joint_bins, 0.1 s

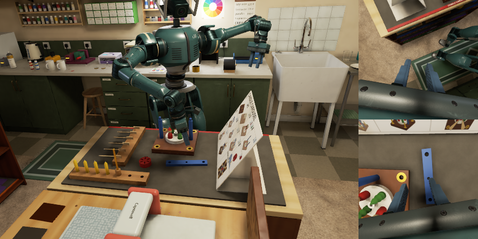R joints 87 45 -104 74 -78 63 -40, 565 -272 125, 10 22 -97, 90 -43 0, 46. L joints 132 71 -120 114 -63 79 -35, 400 272 330, 8 -31 -95, -97 -26 0, 32. Torso joints 454. Base. Camera 1396 -754 734, -78 42 -47, 50 87 -5

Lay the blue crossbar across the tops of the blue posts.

121 122 128 114 128 125 127 106 128 128 128 128 128 128 128 75 128 128 128 128
